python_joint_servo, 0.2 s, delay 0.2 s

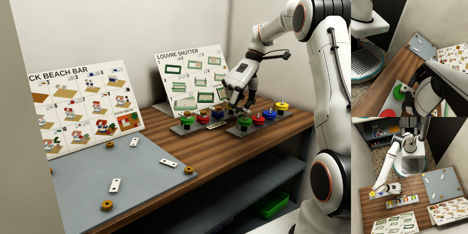R joints 27 36 72 -11 109 -164, 596 -199 915, 2 -12 -99, -13 98 -13, 6, tips 25 47 155, 26 84 157, 9 64 89, -14 61 80, -31 59 72. Torso joints 427. Base. Camera -155 471 1330, 81 -41 -41, -45 -89 -1
arm.servo_j([0.479, 0.623, 1.263, -0.195, 1.910, -2.867])
arm.gripper.move(0.006)
arm.move_thumb(0.025, 0.047, 0.155)
arm.move_index(0.026, 0.084, 0.157)
arm.move_middle(0.009, 0.064, 0.089)
arm.move_ring(-0.014, 0.061, 0.080)
arm.move_little(-0.031, 0.059, 0.072)
torso.move(0.427)
base.move(0.000, 0.000, 0.000)

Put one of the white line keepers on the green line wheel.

arm.servo_j([0.466, 0.630, 1.254, -0.217, 1.904, -2.852])
arm.gripper.move(0.000)
arm.move_thumb(0.026, 0.054, 0.152)
arm.move_index(0.026, 0.079, 0.154)
arm.move_little(-0.030, 0.059, 0.073)
